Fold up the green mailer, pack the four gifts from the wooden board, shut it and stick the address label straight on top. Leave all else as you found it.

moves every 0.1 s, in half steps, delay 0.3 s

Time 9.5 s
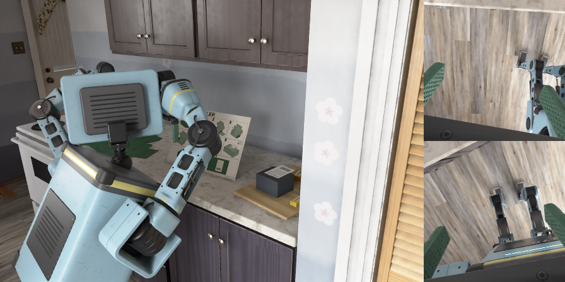C520 R454620582499600500561501421110e490601524 L381620657500600500563500423110e324602622

hold
R498496500 L500496500
R498484500e496484498 L498484500e498488500
R498468498e494466496 L498468498e496472500
R498454498502500498500e492454494 L498454498e498460498
R500446498e488452495 L500446498500500498500e502454496
R500448500e486454497 L500448500e502454496
R498456500e490458498 L498456500e500458498
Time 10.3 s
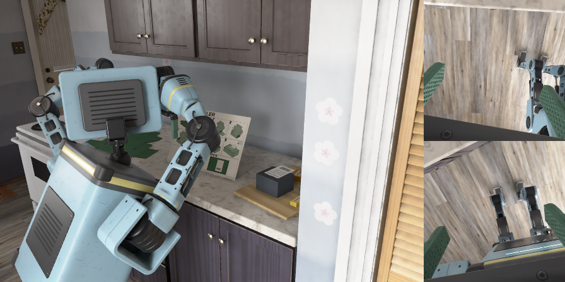C520 R454614581499600500561501421110e489597524 L381615657500600500563500423110e324599621

R498460500e494460496 L498460500502500500500e498460500
R500458500e492458496 L500458500e498458498
R500460500e494458496 L500460500e498458498
R500462500e494460496 L500462498e498458500
R500462500e494460496 L500462500e498456500
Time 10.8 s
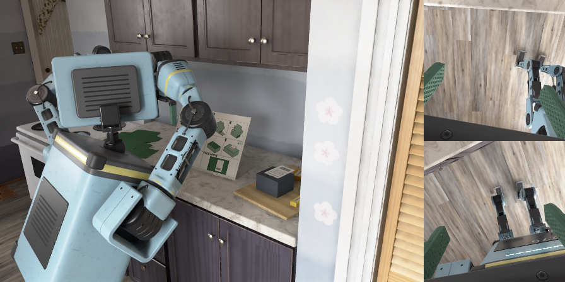C520 R453601581500600501561501421110e487585523 L381602657501600501563500423110e324587621

R502464500e494462496 L502464502e498456500
R504472502e498466496 L504472502498500500500e498458502
R506488504498500502500e502478496 L504488502498500502500e498472506
R504502504e504496500 L504500504
hold
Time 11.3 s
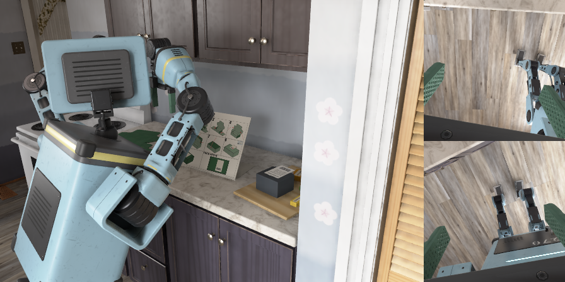C520 R453590581500600501561501421110e485574522 L381591657501600501563500423110e323575620

L500500500
hold
hold
hold
B500502500
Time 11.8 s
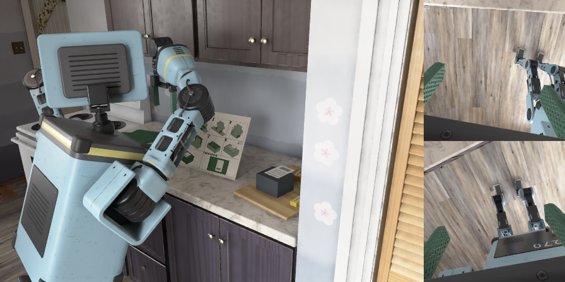C520 R454590582499600500561500421110e485572522 L382591658500600500563500423110e323571621

B500504500
B500505500
B500507500
B501509500
B501511499
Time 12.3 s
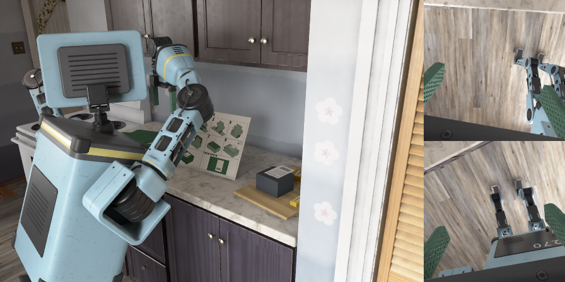C520 R453590582499600500561501421110e485572522 L381591658500600500563500423110e323571622

B501513499
B500515500
B500516500
B501517499
B501519499
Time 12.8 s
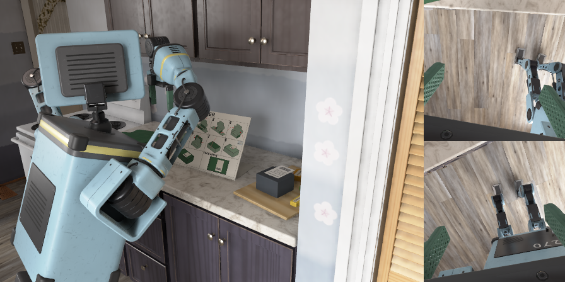C520 R450590587499600500561501420110e482572526 L378591663500600500563500423110e320571626

B501521500
B501523500
B501524499
B501526499
B501527499
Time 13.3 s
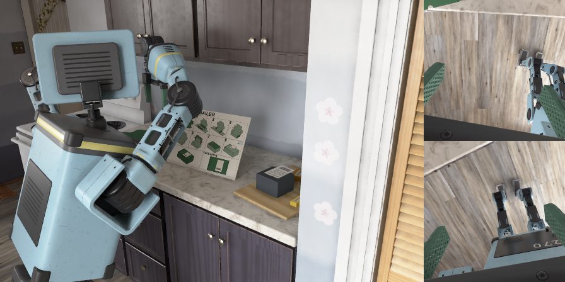C520 R444590595499600500561501420110e476572534 L372591671500600500563500422110e314571634

B501528499
B501529499
B501531499
B502532499
B502533499
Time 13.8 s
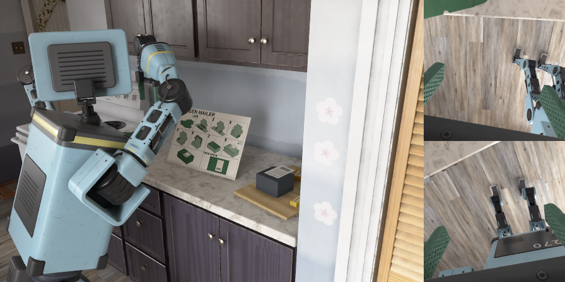C520 R436590607499600500560501420110e467572545 L364591683500600500563500422110e306571646

B501534499
B501536499
B501536499
B502537499
B502538499
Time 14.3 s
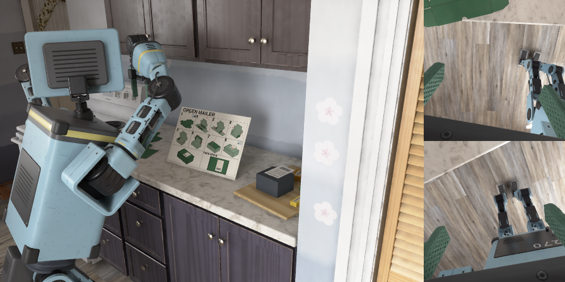C520 R425590621499600500560501420110e457572559 L354591698500600500563500422110e296571661

R502500500 B502538499
B501538499
B501539499
B502540499
B502541499
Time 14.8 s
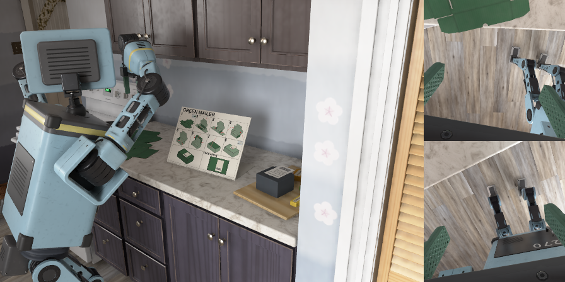C520 R414590638499600500560500420110e445572576 L342591715500600500562500422110e285571678

B502541499
B502540498
B502540498
B501541499
B501541499
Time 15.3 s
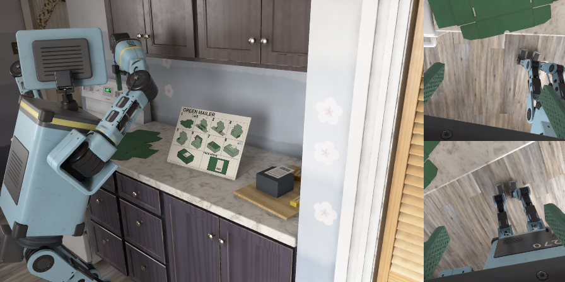C520 R401590656499600500559500419110e432572593 L330591733500600500562500422110e272571696

B502540499
B502540499
B502540499
B502539499
B501539499
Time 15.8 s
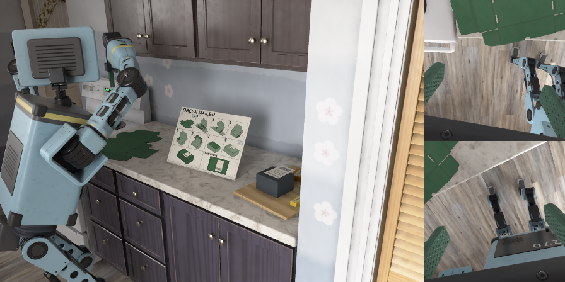C520 R388590674499600500559500419110e420572611 L318591751500600500562500421110e260571714

B501538499
B502538499
B502537499
B501536499
B501535499
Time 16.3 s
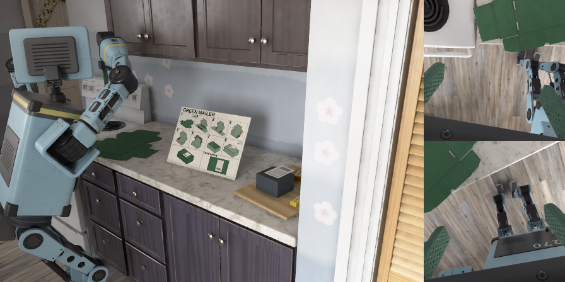C520 R376590691499600500559500419110e407572628 L306591769500600500561500421110e248571732

B502534499
B502533499
B501532499
B501531499
B501530499
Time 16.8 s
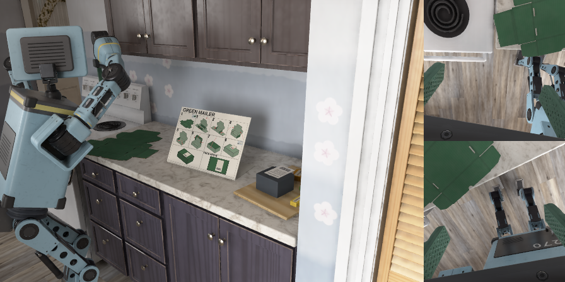C520 R366590707499600500558500419110e396572644 L295591785500600500561500421110e237571749

B501529499
B501527499
B501526499
B501524499
B501523499
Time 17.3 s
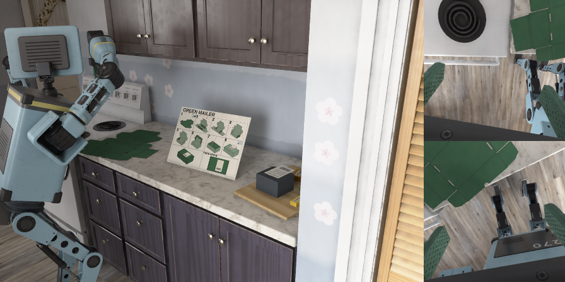C520 R356590720499600500558500419110e387572658 L287591798500600500561500420110e228571763

B501521500
B501519500
B501518499
B501516499
B501514500
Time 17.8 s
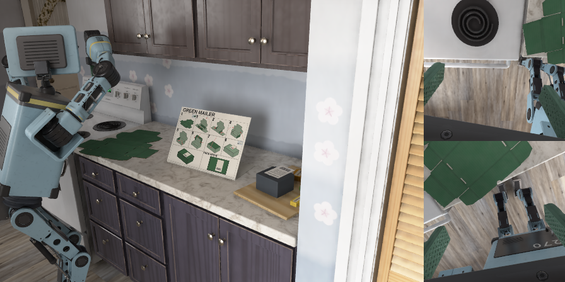C520 R350590730499600500558500418110e379572668 L280591809500600500560500420110e221571774

B500513500
B500511499
B500509499
B501508500
B501506500
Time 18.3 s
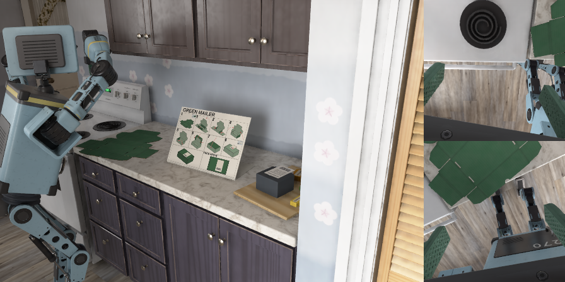C520 R345590737499600500558500418110e374572675 L276591816500600500560500420110e216571781

B500504500
hold
hold
hold
hold
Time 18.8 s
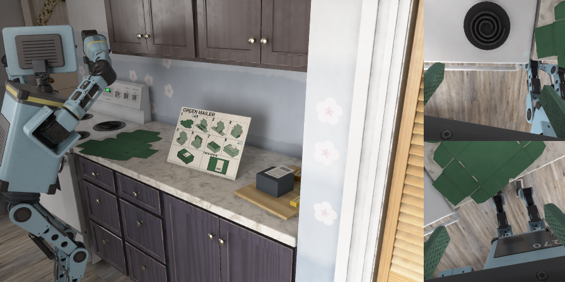C520 R344590740499600500557500418110e372572678 L274591819500600500560500420110e215571784

hold
hold
hold
hold
hold
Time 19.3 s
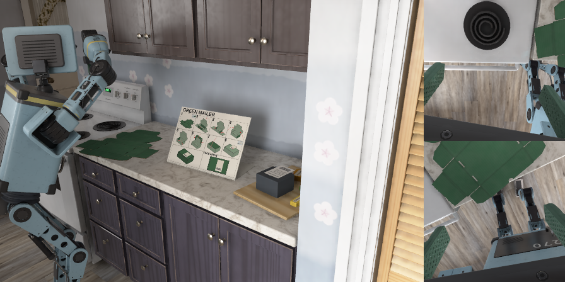C520 R344590740499600500558500418110e372572678 L274591818500600500560500420110e214571784

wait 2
L500500502502502498500
L502500502504506494500
L504498502504508492500
L504496504507510488500
L504496506509512486500
L506496506511514484500
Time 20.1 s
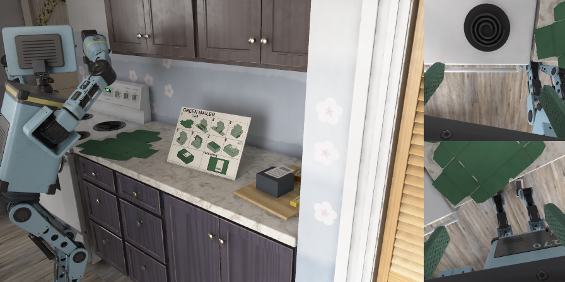C520 R344590740499600500558500418110e372572678 L274591819502600501559500419110e214572785

L508494506513518483500
L510490506515520479500
L512486507517520477500
L512484507521522475500
L514480507525522473500
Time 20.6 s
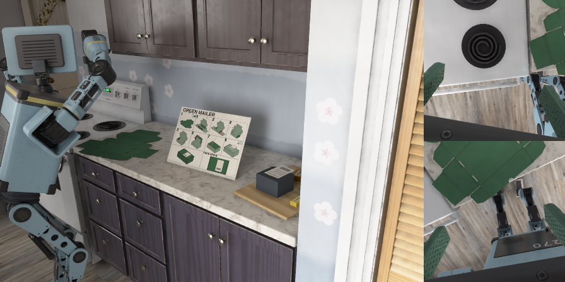C520 R343590740499600500558500418110e372572678 L276590820516598509548500412110e209577786

L516474509527522469500
L518468509531522467500
L518466511536520466500
L519462515538516464500
L525460519540510462500
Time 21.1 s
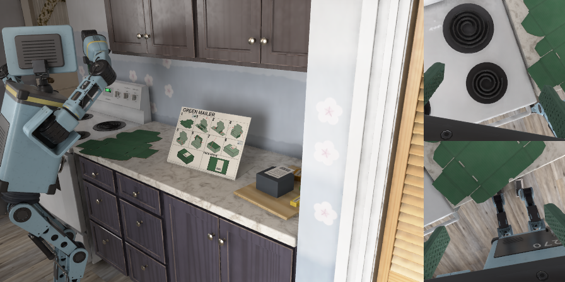C520 R343590740499600500558501418110e372572678 L280585822543587523530510405110e203589789

L531458523540502460500
L535460526536496460500
L539464526530492461500
L545468522526490463500
L549472516524490465500
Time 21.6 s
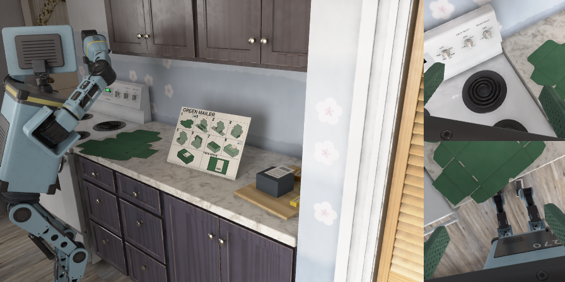C520 R343590740499600500558500418110e372572678 L286574827572555543526535410110e203607796

Re500500500 L556476509522492465500e525536519
L562478499522496465500e529534523
L573474485526502463500e537532524
L575482475525508469500
L571490469525510475500e527520515
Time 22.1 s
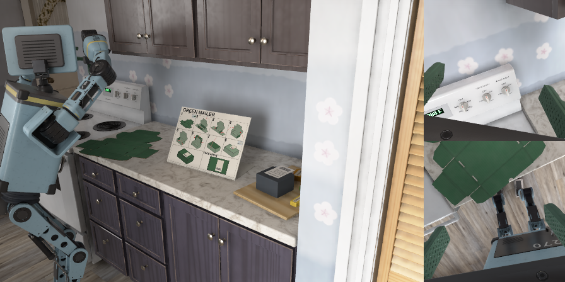C520 R343590740499600500558500418110e372572678 L298566832580518558547543423110e208618801

L570500465525514479500e522516511
L570510463525516485500e516510509
L568524463522518493500e512506507
L566536463522518497500e506502504
L562550465524520501500e500500500
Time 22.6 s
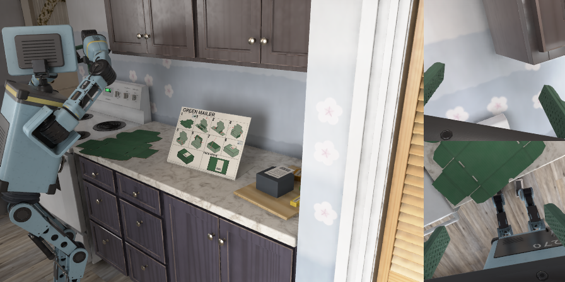C520 R343590740499600500558500418110e372571678 L318562825584482552554547430110e215624805

L558560463524522505500e498500500
L554572458522522509500e498500500
L550580452522524511500e500500500
L544586446519528513500e496500500
L539594440519530515500e500502500
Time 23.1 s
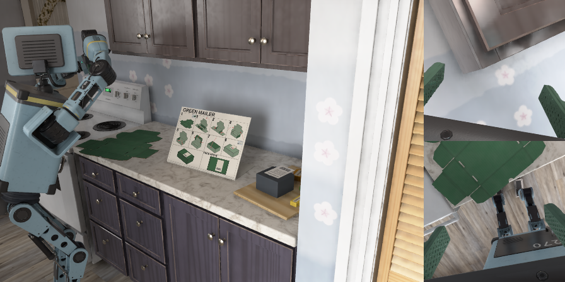C520 R343590740499600500558500418110e372572678 L336573814591471530542561433110e218625806

L531596431523532515500e504502500
L523594423527536515500e504502502
L518592413533540516500
L510586406541544514500
L502578402550546510500
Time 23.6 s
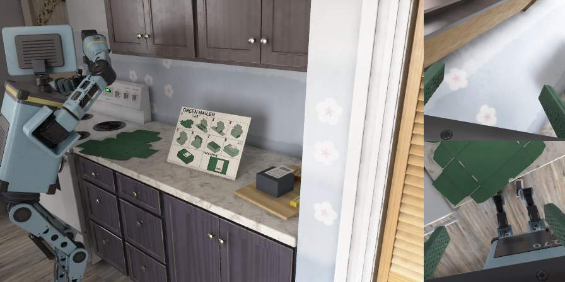C520 R343590740499600500558500418110e372571678 L347597798598479500516578439110e218625806

L498576406554546508500e530502511
L494574416558546507500e531502513
L489574429562546505500e535494514
L487574443564544505500e535488514
L484574461564540507500e536482512
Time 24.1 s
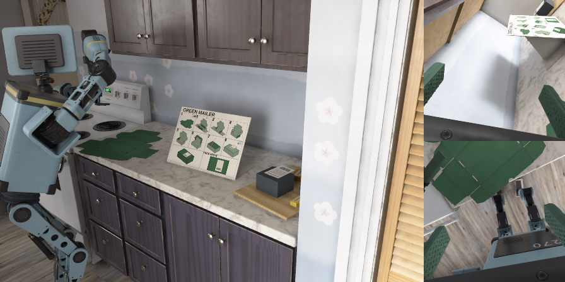C520 R343590739499600500558500418110e372572678 L349620772590500456488596476110e224626809

L483576475564538507500e538480510
L482576491564536509500e540478508
L482572509562534511500e534476508
L481568523559530513500e534474506
L482560535557526513500e532472503
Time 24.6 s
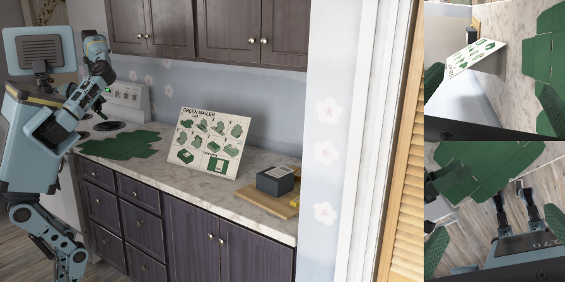C520 R343590740499600500558500418110e372572678 L345641759565539435486591540110e234622812

L484550545555522513500e530472501
L484544551553520514500e526472501
L485536557551518514500e522472501
L487526559547516514500e524472499
L487518559543512514500e518474499
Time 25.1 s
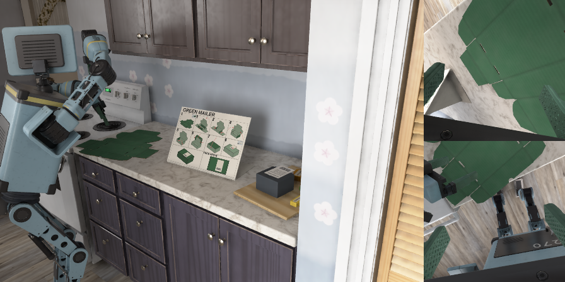C520 R343590740499600500558500418110e372572678 L340659766543577453496554584110e242616813

L487510557540510512500e516474497
L489506556536508512500e512478499
L492500552532506509500e512482497
L492498546528504509500e510482496
L492496540526502509500
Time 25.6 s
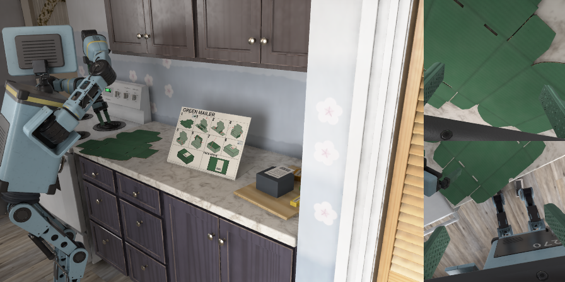C520 R343590740499600500558500418110e372572678 L336665782527595486504514599110e247608813

L495494532522502507500
L495494524516502505500
L495496518510502504500
L497498512506502502500
hold
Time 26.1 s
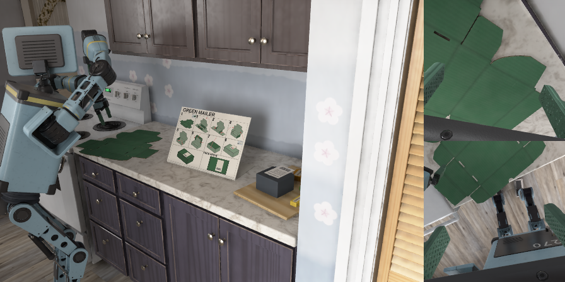C520 R343590740499600500558500418110e372572678 L334664794519598510508489599110e250604812

hold
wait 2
R500504504502498498500
R502508508504496496500
R501512512504492496500
R501516516506490494500
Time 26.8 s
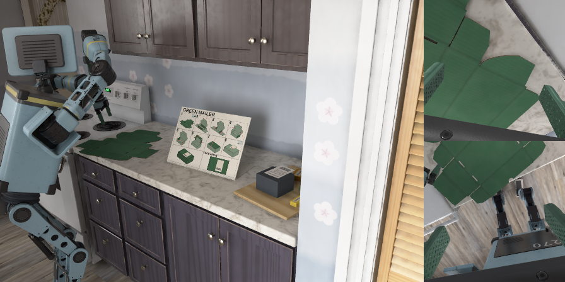C520 R343590740499600500558500418110e372572678 L333664797517597514510484598110e250604812

R501522522508486490500e502502500
R503528526511482488500e502500498
R503530530513478487500e504504500
R502534534513476485500e506510502
R502538538515472483500e506506500
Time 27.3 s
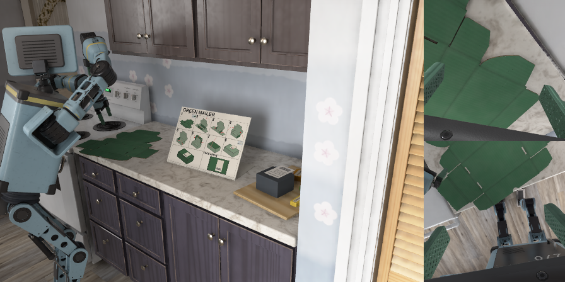C520 R344594743504600505564501423110e373573679 L333664797517597514510484598110e250603812

R502542540515466481500e506508502
R500542542515460477500e508512502
R496544544517454475500e508510502
R492548544517450473500e508510502
R488550542515444469500e508512502
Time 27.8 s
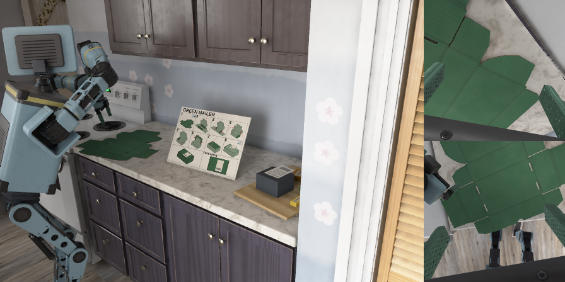C520 R345604753516597520582498442110e374574679 L333664797517597514510484598110e250603812

R480552541516438467500e508512504
R470554539514432465500e508512504
R459556530514426463500e508514504
R449562522512420460500e510518504
R437562513514416461500e510514502
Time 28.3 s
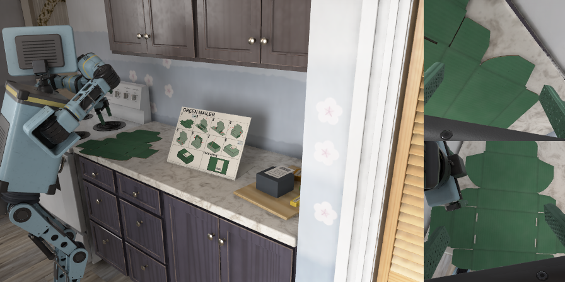C520 R342617765525586545597478487110e376578681 L333664797517597514510484598110e250603812

R426554505518418467500e510514502
R420536502521430481500e510512500
R420510506526444497500e506506498
R418486508530452509500e504502496
R418470506529454513500e504500496
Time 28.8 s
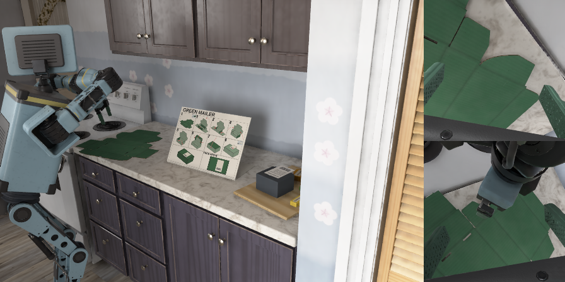C520 R327633770510571570568444548110e378581682 L333664797517597514510484598110e250603812

R422458502530450509500e504498494
R430448499536444498500e504492490
R438442493543440484500e506496490
R445444485547436474500e507494488
R449458474547434470500e504494490
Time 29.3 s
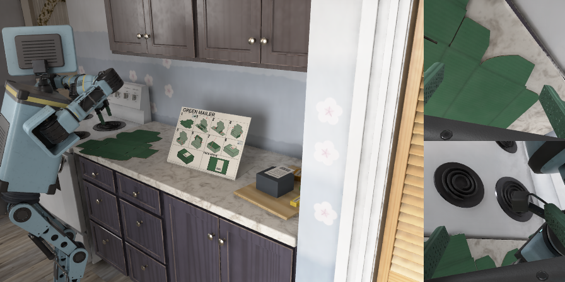C520 R304630772470550581542430558110e379582681 L333664797517597514510484598110e250603812

R456472460544434464500
R464490448542434460500
R477508441538434456500
R493526438536436452500e505492488
R507540436532438447500e505492488
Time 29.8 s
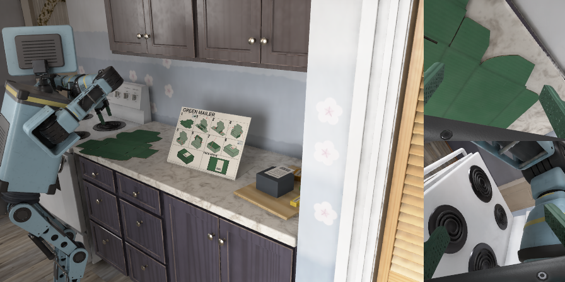C520 R289618766433531567490406534110e379579678 L333664797517597514510484598110e250603812

R525554437526438445500e502494490
R543562442525440443500e502494490
R554568450525442441500e500494494
R556568458529442441500e498496500
R549568468533440443500e496500506
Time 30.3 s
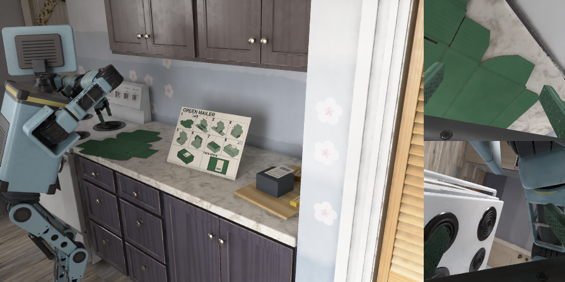C520 R288626749421551533441421482110e380577675 L333664797517597514510484598110e250603812

R545566478536436448500e496506510
R543562486534436451500e495508512
R544554490532438453500e495506512
R546548496532440453500e496504510
R548542502530440455500e496506510
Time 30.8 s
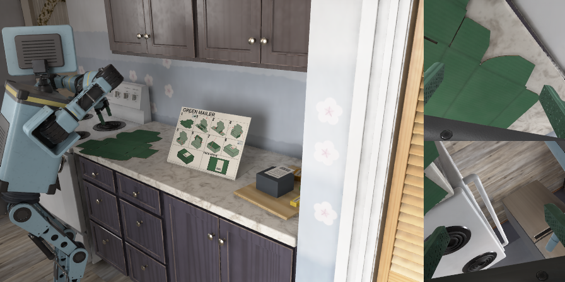C520 R302644738445582514437470428110e380577675 L333664797517597514510484598110e250603812

R548534508526442455500e496506510
R545526514524444455500e494502510
R543520516522448457500e496506510
R541516518520450459500e498506508
R539510522518452461500e496504508
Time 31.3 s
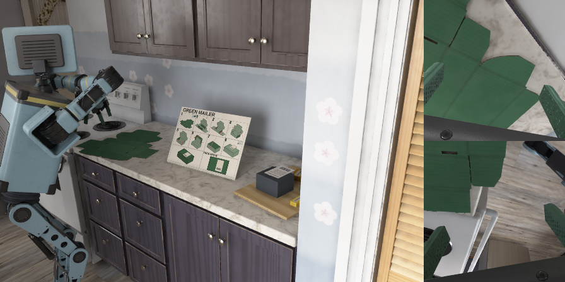C520 R315657738476596516485513402110e380579678 L333664797517597514510484598110e250603812

R535504524518456461500e496504508
R531500525516460463500e498506508
R529496525516462465500e496502506
R525494525514464467500e496502506
R521492523514468467500e498504506
